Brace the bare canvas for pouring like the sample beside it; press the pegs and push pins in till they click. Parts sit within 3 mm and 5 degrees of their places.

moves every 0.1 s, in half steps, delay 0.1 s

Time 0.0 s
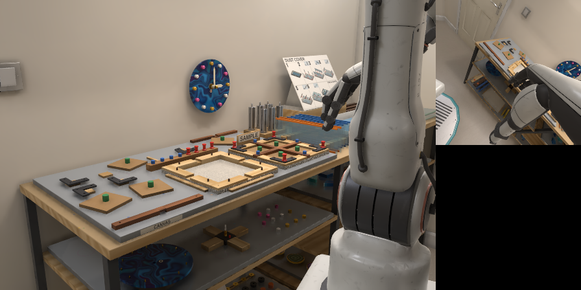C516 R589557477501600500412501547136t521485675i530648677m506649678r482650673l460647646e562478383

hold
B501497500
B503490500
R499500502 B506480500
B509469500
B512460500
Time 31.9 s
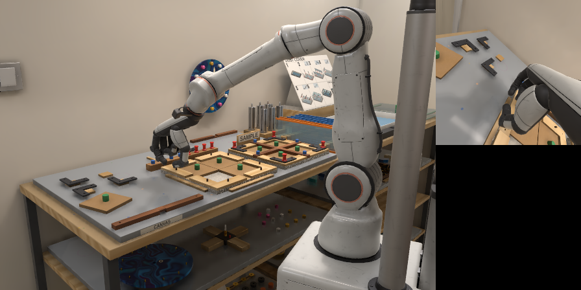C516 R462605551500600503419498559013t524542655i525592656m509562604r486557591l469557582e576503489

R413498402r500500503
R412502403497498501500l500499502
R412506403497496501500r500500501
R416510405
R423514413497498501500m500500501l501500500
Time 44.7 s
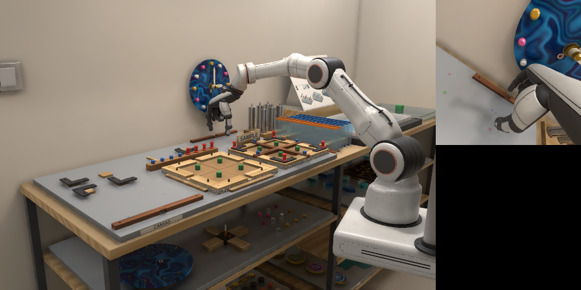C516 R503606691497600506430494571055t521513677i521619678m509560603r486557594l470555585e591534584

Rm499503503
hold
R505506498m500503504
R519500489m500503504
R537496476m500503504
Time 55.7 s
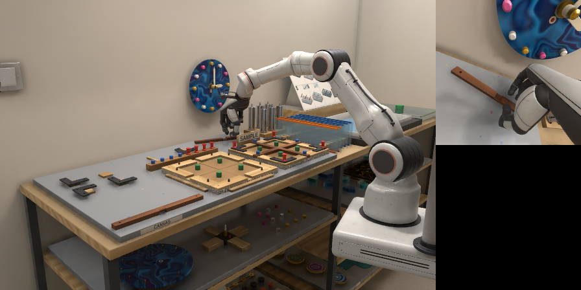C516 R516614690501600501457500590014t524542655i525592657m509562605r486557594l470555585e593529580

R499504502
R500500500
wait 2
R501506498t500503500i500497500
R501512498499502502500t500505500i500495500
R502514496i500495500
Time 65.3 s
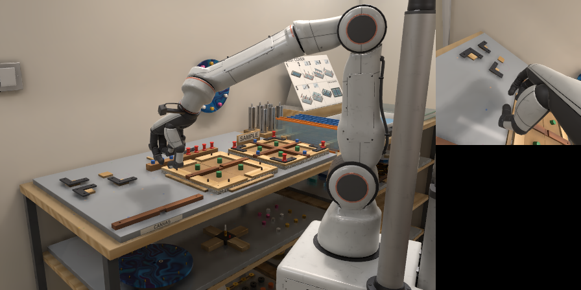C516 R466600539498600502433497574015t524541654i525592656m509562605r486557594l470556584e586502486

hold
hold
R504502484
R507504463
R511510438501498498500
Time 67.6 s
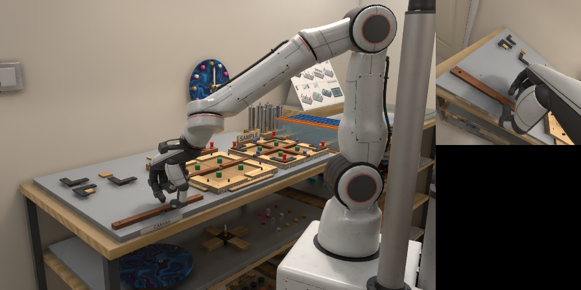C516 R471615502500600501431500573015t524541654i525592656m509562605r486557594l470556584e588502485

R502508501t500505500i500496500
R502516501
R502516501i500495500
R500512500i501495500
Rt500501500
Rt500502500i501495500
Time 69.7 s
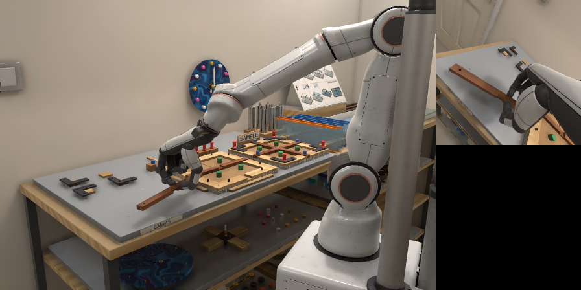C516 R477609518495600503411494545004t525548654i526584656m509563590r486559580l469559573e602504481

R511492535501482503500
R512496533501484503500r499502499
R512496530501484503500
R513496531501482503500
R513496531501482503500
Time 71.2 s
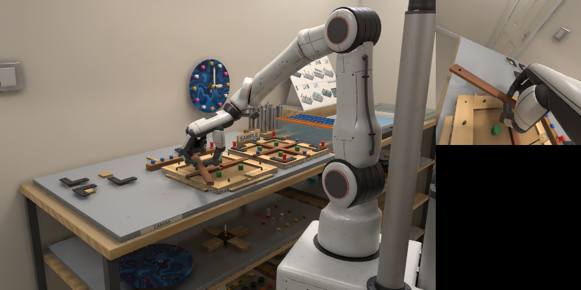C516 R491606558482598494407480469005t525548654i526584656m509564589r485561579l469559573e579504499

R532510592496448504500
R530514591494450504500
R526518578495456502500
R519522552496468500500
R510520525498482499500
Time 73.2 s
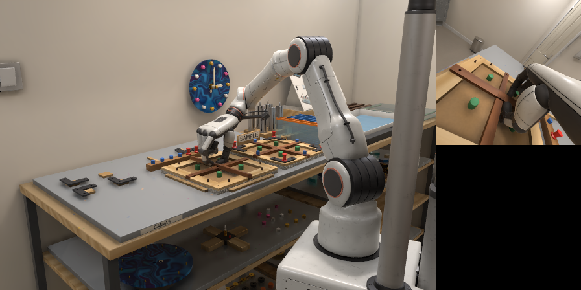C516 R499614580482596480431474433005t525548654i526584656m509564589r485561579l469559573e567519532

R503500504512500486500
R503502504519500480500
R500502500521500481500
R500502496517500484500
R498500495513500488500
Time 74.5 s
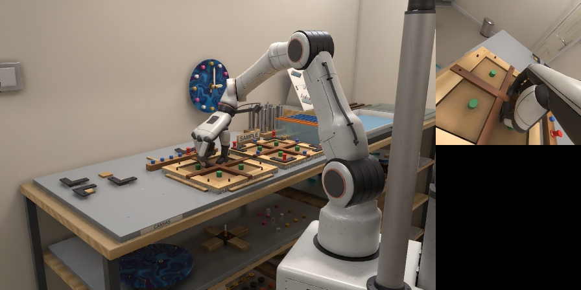C516 R500616581501600497428499431004t525548654i526584656m509564589r485561579l469559573e565515525

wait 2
Rt501505498i501494498
R501498498t500501500i500499500
Rt500499500i500501500
R501496498t500498500i500502500
R501490498t500498500i500502500
R498482499500502500500t500498500
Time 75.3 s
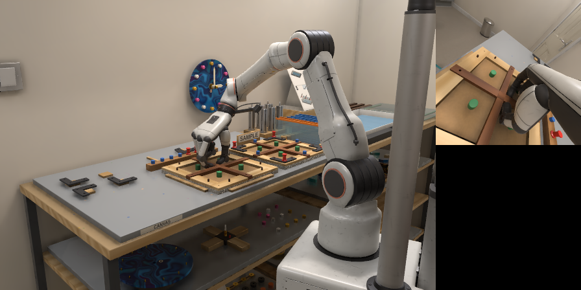C516 R500615581501600497428498431008t525545654i526586657m509564589r485561579l469559573e566514524

R483472507502510501500i500502500m500500501r500500501l500500501
R462466517504520502500i499502500m500499507r500500504l500500504
R433466527507538504500m500497510r500497508l500498504
R411474534511552505500m500498511r500498505l501497508
R402480534514562507500m499500508r500497508l501498505
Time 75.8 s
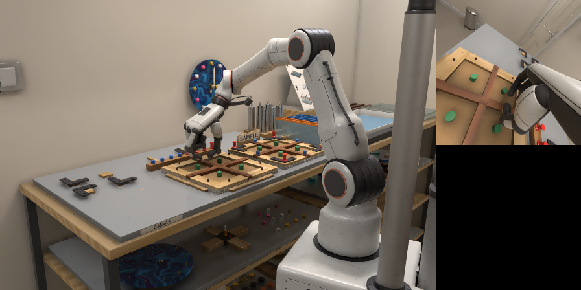C516 R486608587499600501412500453009t525544654i525588657m509561599r486559586l469557578e564513522

R405486528516564508500m500500503r500498507l500501504
R414490519517562506500m500500503r500498505l501500502
R425494511516558504500m500500503r500500503l501500502
R439496505516552504500
R448498501514546503500l500499502
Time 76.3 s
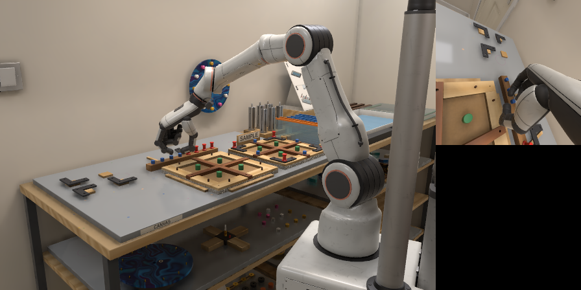C516 R464606593502599513400502506010t525544654i525589657m509561605r486557593l469557583e561511514

R459496497513540502500
R464498495512536499500l501499501
R469500491512532499500l501500501
R470502489510532498500
R474504489510532498500
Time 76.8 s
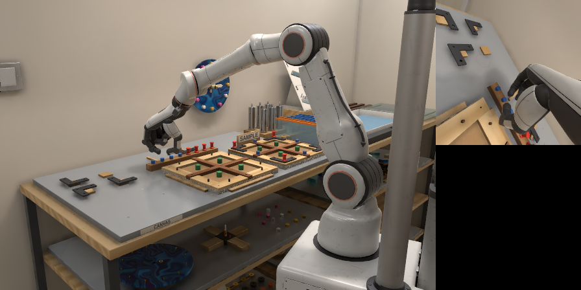C516 R455606592509598519408501539010t525544654i525589657m509561605r486557594l470556584e557511509

R477506488508532497500
R479506485509532496500
R478508482509534496500
R479512483507532495500
R487516487505526494500
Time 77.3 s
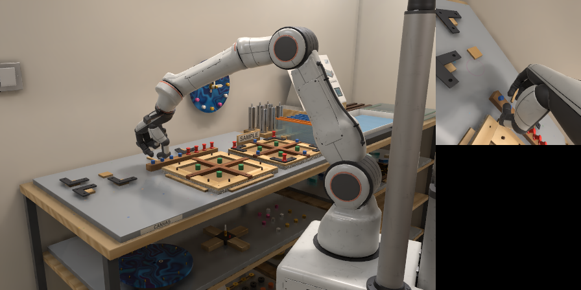C516 R449609588518596520424501565010t525544654i525589657m509561605r486557594l470556585e550513507

R494512490504518496500
R498506495
hold
hold
hold
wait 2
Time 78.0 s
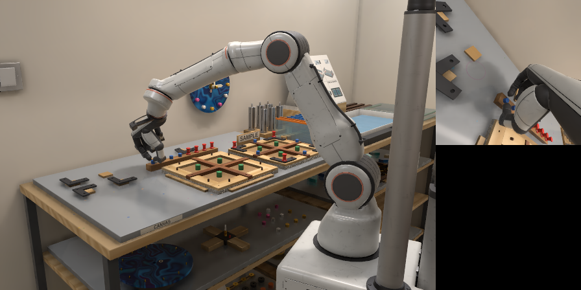C516 R448611587522595521430501571010t525544654i525589657m509561605r486557594l470556585e547515507

R504498502
R504496502
hold
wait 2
R502502501t500504501i501495500
R502506501502500501500t500505501
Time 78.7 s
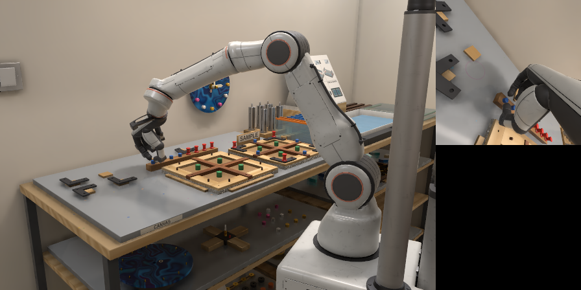C516 R448611587522595521430501571009t525545654i525588657m509561605r486557594l470556585e547515507

R503510499t500505500i501495500
R501508498t500504500i500495500
R500504500i500495500
Rt500503500i500495500
Rt500500499i500498499
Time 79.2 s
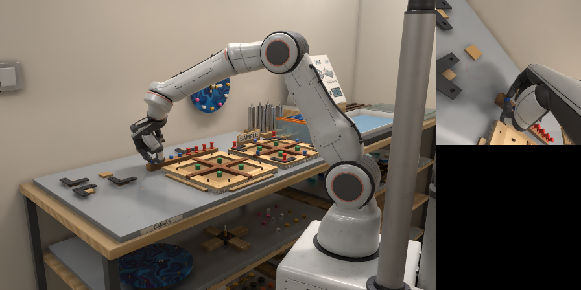C516 R448612588521595521430500571000t525550655i526581657m509561605r486557594l470556585e546515507

Rt500504497i501495497m500500497r500500497l500500497
Rt501509495i502491495m500500495r500500496l501500496
R503500499t501510495i502491495r500500496l501501496
R503492499t502510496i502490496m500500495r500500496l501501496
R503482499m500500496r500500496l501501497
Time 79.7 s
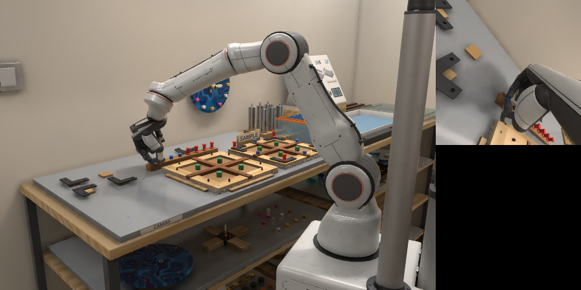C516 R448612587522595521430500571000t524551654i526580656m509561600r486557589l470557580e546515507

R503470499t501507498i501493498m500500496r500501496l501501497
R504466497t500504498i500496498m500500496r500501496l500501497
R518466487t500504498m500500496r500501496l500501497
R537468472m500500496r500501496l500501497
R561470450m500501496r500501496l500501497
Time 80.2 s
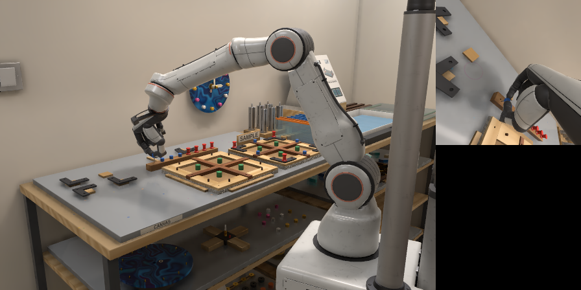C516 R451604584521595521430500571000t524550654i526580656m509562593r486558583l470558575e552512504

R583478430498500499500m500501497
R597486419t501506498i501495498m500502498r499502498l500501498
R601494416t501507497i501494497m500502498
R595504423497500496500t501508497i501493497r499502499
R584512431t501509496i501492496
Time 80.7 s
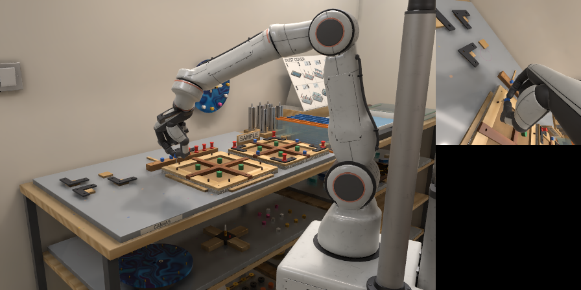C516 R475602564520595522429499571000t525551654i526580656m509564589r486560580l469560572e577503490

R558518451t502510495i502491495
R535518471i502490495
R515512488t501511495i502489495
R506504496497502496500
Rt500508497i501493497r500501499
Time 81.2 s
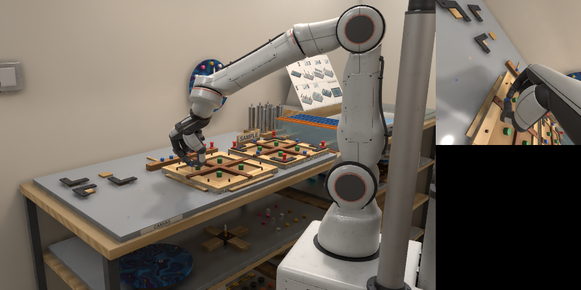C516 R484605556522595521430501571000t524551654i526579656m509564589r486561580l469560572e585502486

R500500500t501505498i501496498
hold
Rt501505498i501495498
hold
R500500500
hold
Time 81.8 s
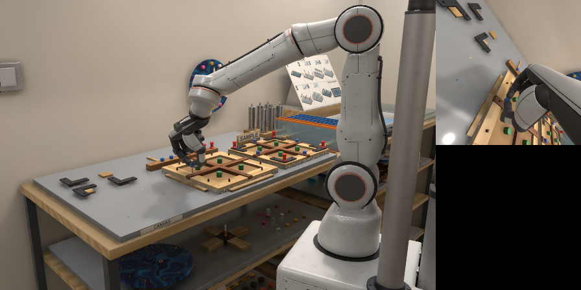C516 R484605556523595520430502571000t525551654i526580657m509564589r486561579l469560572e584502486

hold
hold
R500500500501500498500
R500502500
R500504500499500497500
R502504501
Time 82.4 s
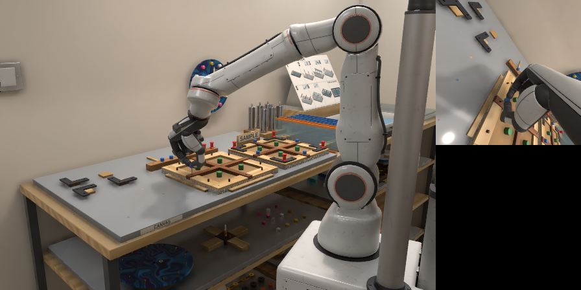C516 R484606556524595520430503571000t525551654i526580657m509564589r486561579l469560572e583502487

R502506501
R502506501
R502508501
R502510501
R502508501
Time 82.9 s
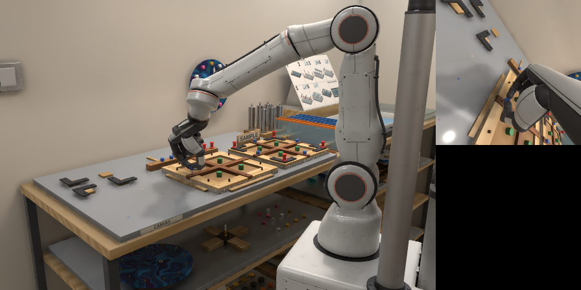C516 R484608556524595520430503571000t525551654i526580657m509564589r486561579l469560572e582502487

hold
Rt501506498i501494497
R503502499t501507497i501492496
Rt502510496i502490495m500499501r500500501l501499501
R503506499t502517492i503484491m500499502
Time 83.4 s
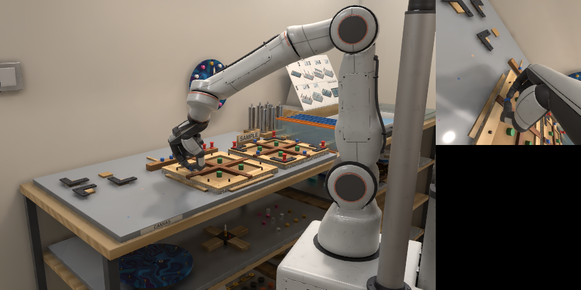C516 R484608556524595520430503571000t525551654i526579656m509564589r486561579l469560572e582502487

R503510499t504525487i505477485
R504514500m500501500
R504518500i505476485
R504520500r499500499l500501500
R505518498m500500499
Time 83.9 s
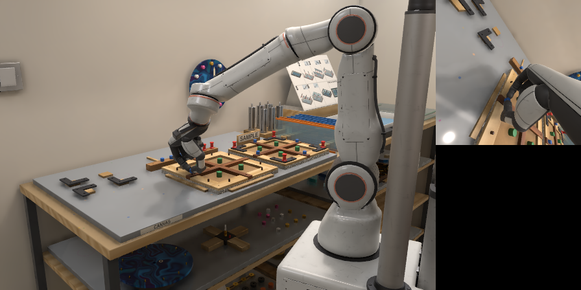C516 R484610556524595520430502571000t524552654i526580656m509564590r486561580l469559573e581502487

R507524499
R507530499
R507530499
R505526498
hold
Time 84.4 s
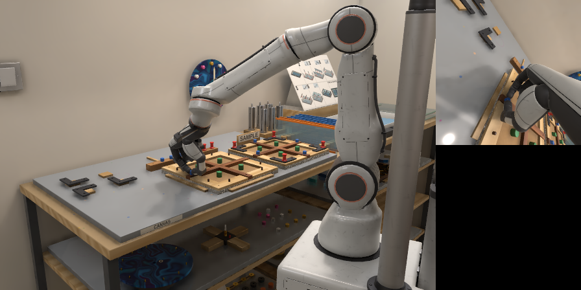C516 R484612556523595521430501571000t524551653i526579655m509564589r485561580l469560573e581502488

R505522498
R504512497
R503504499
R503500499
R501496498
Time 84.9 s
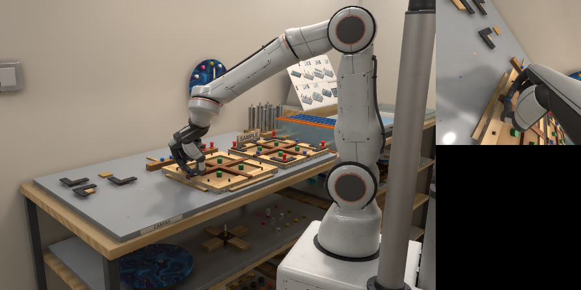C516 R484612556524595520430502571000t524552654i526579656m509564589r485561580l469560573e581502488

hold
Rt503523488i504478486r500501499l500500499
Rt502519491i503481489m500500498r500501498
Rt502514493i503485492m500501497r500501497l500501498
Rt501512494i501487493m500501498r500501498
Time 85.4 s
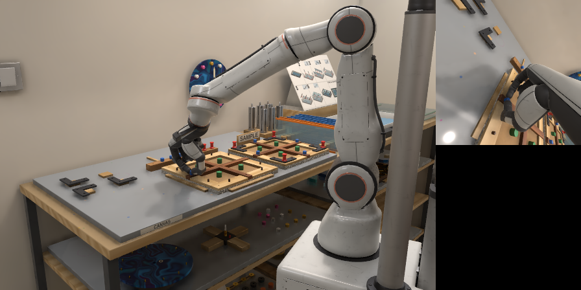C516 R484611556524595520430503571000t524552654i529579657m509564587r485561578l468560571e581502488

Rt502510495i500488493m500500501r500501500l501500500
Rt501504498i500496498m500499501r500500501l500499501
R502500501t501500500i501500500
Rt500499500i501501500
R502498501t500499500i500502500
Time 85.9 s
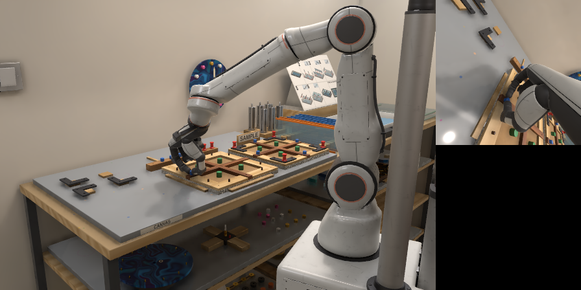C516 R484611556524595520430503571001t524550655i528580657m509564587r486562579l467560571e581502488

R502492501t500498500i500503500
R499482502t500495500i499507500m500499503r500499502l501499502
R490470515t500494500i498508500m500498509l501499503
R476462535t500496500i497505500m500498512r500497509l502497507
R452466563502500501500t500499500m500499512r500498505l502496506
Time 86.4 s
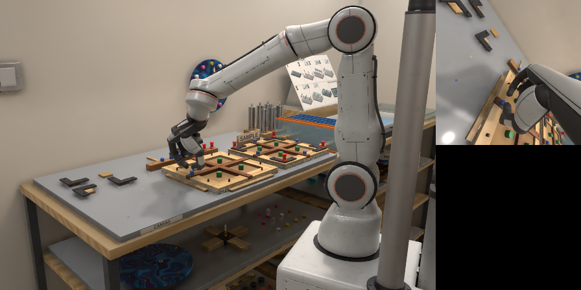C516 R482606560524595520430503571010t524544655i527589657m509562596r486560582l468558575e580502488

R431476588501500503500m500500508r500498509l502498507
R421492603501500503500m499500505r500499507l501500504
R421504608m499500503r500499507l500501504
R425516599503500504500r500500503l500500503
R436526587504500506500m500500501r500500502
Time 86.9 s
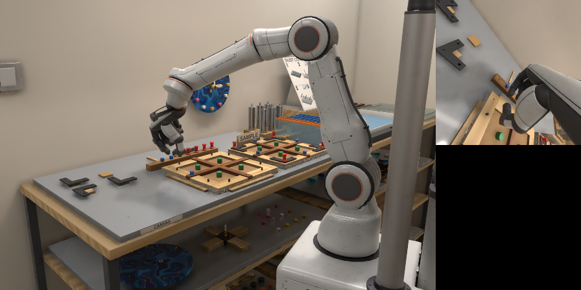C516 R461604586524595519430503572009t524545655i525589657m508561605r486557593l469556583e557509503

R458532557
R478532529l501500501
R493518510
hold
hold
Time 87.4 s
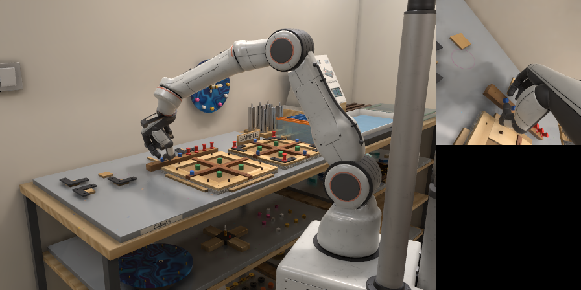C516 R455611594522595520430501572009t524545655i525589657m509561605r486557594l470556585e550514508

hold
hold
hold
R502502501t500505500i500494500
R502506501
R502508501
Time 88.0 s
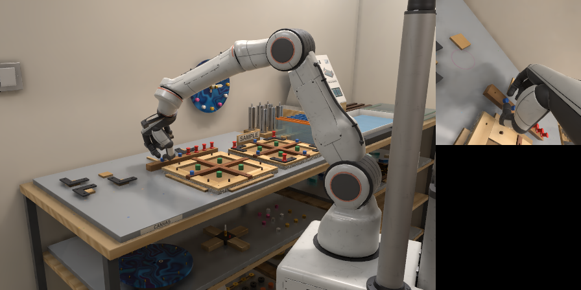C516 R455611594522595521430500571006t524547655i525586657m509561605r486557594l470556585e550514508

R503508499t500503500i501494500
Ri501494500
R503502499t500502500
Rt500500498i500498498r500500499
R503504499t501505496i501495496m500500497r500500496l500500497
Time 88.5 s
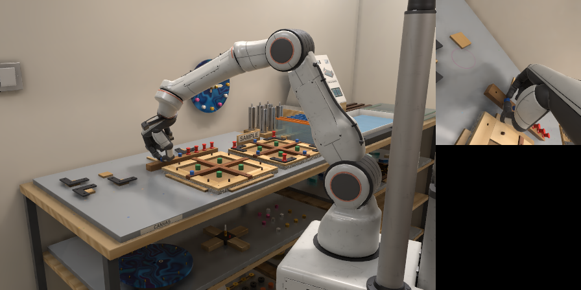C516 R455612595521595521430500571000t524550655i526580658m509561605r486557594l470556585e550514509

Rt501509495i501491494m500500495l501500496
Rt501510496r500500496l501501496
R501492498t501507498i501494498m500500495r500500496l501501496
R501482498t501504499i501497499m500500496r500500496
R503470499m500500496r500501496l500501497
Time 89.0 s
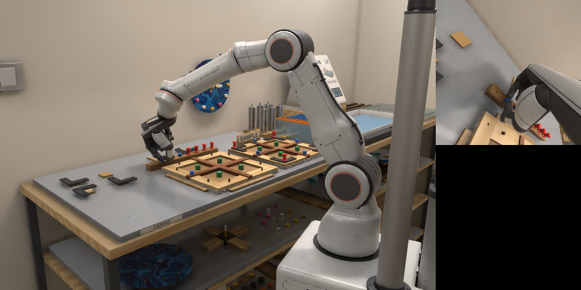C516 R455612594522595521430500571000t524551654i526580656m509562599r486557588l470557579e550514508

R505466498m500500496r500501496l500501497
R517464493500506500500m500500496r500501496l500501497
R534466481500516500500m500500496r500501496l500501497
R562468466500530500500m500501496r499501496l500501497
R586474454498540499500t501505498i500495498
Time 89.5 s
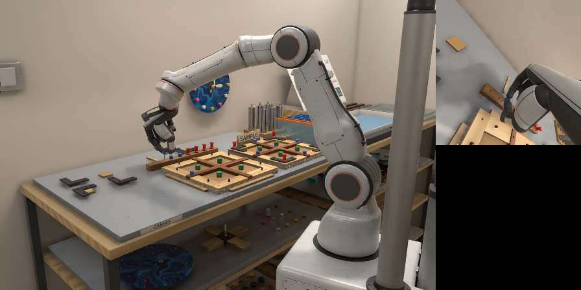C516 R460603591523595519436500577000t525550654i526580656m509562592r486559582l469558574e556510504

R601480446499548497500t501506497i501494497m500502498r499502498l500501498
R608484442499552497500t501507497i501493497m500502498
R609490443497552496500t501508497i501492496m500501499r500502499
R609494443498550495500t501509496i501491495
R612498442498552495500t501510496
